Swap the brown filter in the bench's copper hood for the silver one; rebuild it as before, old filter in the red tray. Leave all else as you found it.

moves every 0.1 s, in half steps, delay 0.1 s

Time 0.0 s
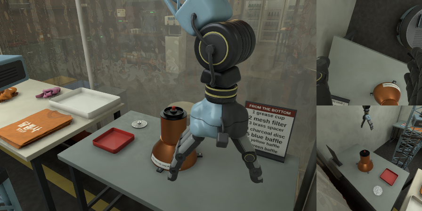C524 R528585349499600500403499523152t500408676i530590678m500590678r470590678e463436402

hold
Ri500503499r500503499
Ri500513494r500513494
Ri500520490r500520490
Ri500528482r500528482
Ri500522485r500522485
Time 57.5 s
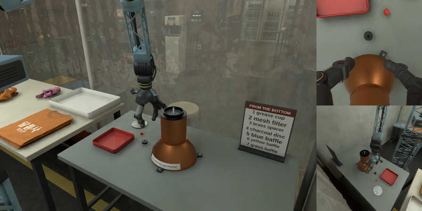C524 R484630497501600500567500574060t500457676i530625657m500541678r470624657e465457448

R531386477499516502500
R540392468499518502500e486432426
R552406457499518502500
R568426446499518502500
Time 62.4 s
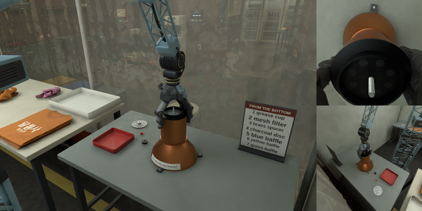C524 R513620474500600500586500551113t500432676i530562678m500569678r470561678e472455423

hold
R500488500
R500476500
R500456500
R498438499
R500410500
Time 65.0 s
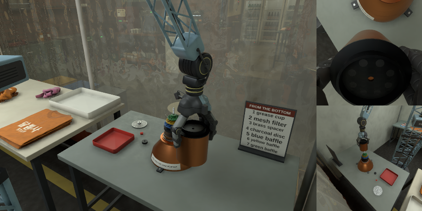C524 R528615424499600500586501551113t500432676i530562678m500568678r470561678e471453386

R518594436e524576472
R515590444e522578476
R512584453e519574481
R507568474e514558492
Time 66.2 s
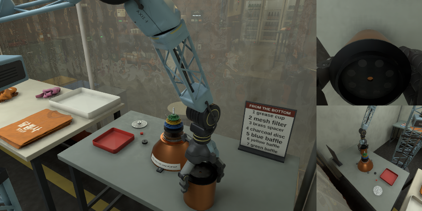C524 R533648408500600500586500551117t500429675i530563678m500570678r470563678e479480379

Rt500498500i500503500m500503500r500503500
Rt500495500i500510500m500506500r500510500
Rt500491500i500512500m500509500r500513500
Rt500493500i500510500
Rt500496500m500504500
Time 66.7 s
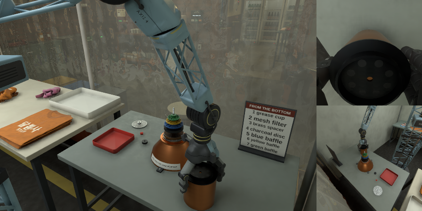C524 R533648408500600500586500551128t500424676i530572678m500576678r470571678e479480379

Rm500501500
Rt500501500m500498500
Rm500497500
hold
hold
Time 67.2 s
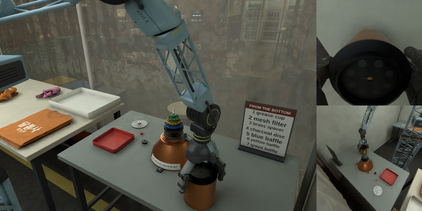C524 R533648408500600500586500551132t500421676i530576678m500577678r470576678e479481379

R500490500
R500476500
R500452500
R498434499
R500424500
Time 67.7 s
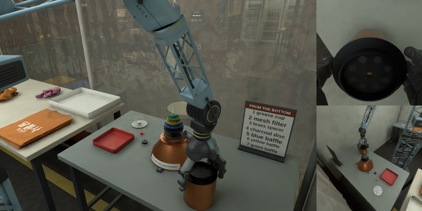C524 R533644408500600500586500551132t500421676i530576678m500576678r470576678e478477379

R498428499
R500444500
R500464500
R500484500
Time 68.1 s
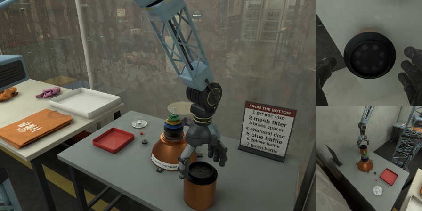C524 R533630408500600500586500551132t500421676i530576678m500576678r470576678e475465378

R500494500
hold
hold
Rt500499500i500503499m500501500r500503500
Rt500495501i500512497m500504500r500516497
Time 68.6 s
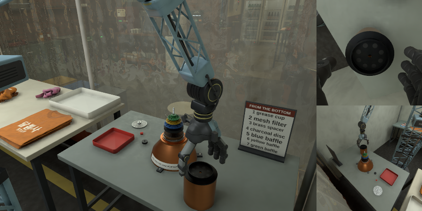C524 R533628408500600500586500551132t500421676i530576678m500576678r470576678e474464378

Rt500491501i500530491m500509500r500527492
Rt500493502i500540483m500512500r500537485
Rt500491500i500532484m500510500r500533482
Rm500505500r500522486
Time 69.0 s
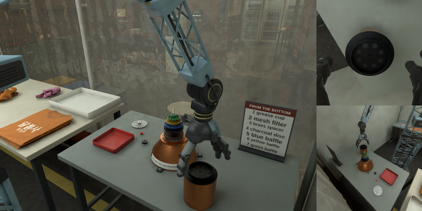C524 R533628408500600500586500551151t500413677i530610667m500588678r470609668e474464378

Ri500507495
Ri500505496
Ri500504497r500501499
R499498506t500503500m500496500
R495492516t500507500m500493500
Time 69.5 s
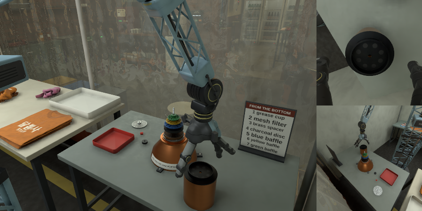C524 R533628408500600500586500551152t500408676i530624657m500591678r470624657e474464378

R490484536t500510500m500490500e498486515
R482474560t500510500m500490500
R475468579t500509499m500490499
R473462591t500508499m500490499
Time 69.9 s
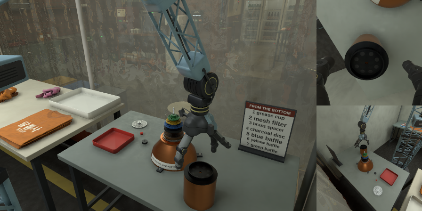C524 R530624416500600500586500551136t500419677i530624657m500578678r470623659e474461381

R470458599t500507500m500490500
R470456603t500506499m500489500
R470456603t500507500m500489501e488466558
R471458602t500507499m500488500
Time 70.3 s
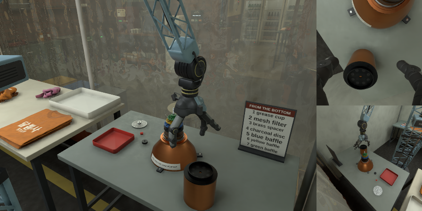C524 R525616436500600499586500551115t500427676i530624657m500565678r470623659e472453395

R469458601t500508500m500488500
R469458601t500508500m500489500
R469458601t500509500m500489498
R471458597t500509500m500489493e486478550
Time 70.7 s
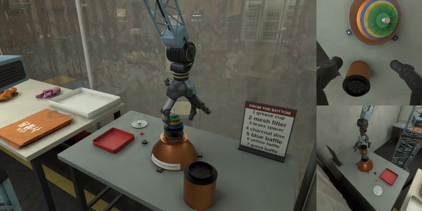C524 R519608456500600499586500551093t500435676i530624657m500552678r470623659e469446407

R476466586t500509500m500488488e488484542
R481480570t500510500m500489485
R486508546t500509500m500490489
R494534525t500509497m500490494
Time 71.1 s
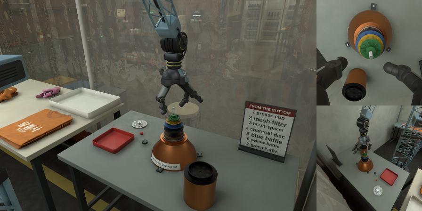C524 R514602472500600499586500551067t500445676i530624657m500536664r470623659e466443417

R498550508t500510492m500490498
R499544502t500511487m500494499
R498528499t500511484m500495499
Rt500511488
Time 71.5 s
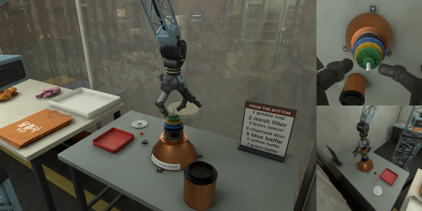C524 R514610474500600499586501551044t500459667i530624657m500526660r470623659e469448422

R500502500t500509494
Rt500507498
Rt500506500m500499500
Rt500505501
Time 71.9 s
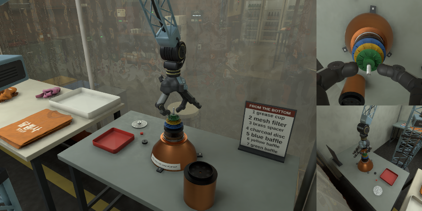C524 R514611474500600499586500551032t500469657i530624657m500524660r470623659e469449422

Rt500504500m500497499r500501499
Rt500500501m500500501r500502498
Rt500502500m500500501
Rt500504498i500497503m500492497r500500499
Rt500502500i500501500m500500499r500503497
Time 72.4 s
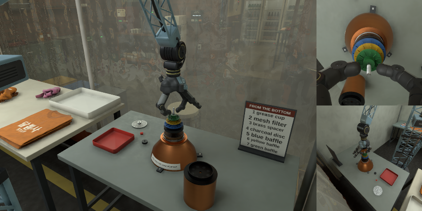C524 R514611474500600499586500551027t500473658i530624657m500523660r470622659e469449422

Rm500501500r500504496
Ri500501499r500505496
Rr500505496
hold
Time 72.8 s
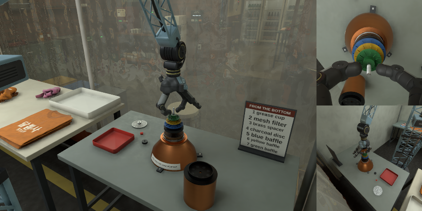C524 R514611474500600499586500551024t500475658i530624658m500523660r470623659e469449422

R500504500m500501500r500501499
R500508500i500502498r500501499
R500512500
R500512500
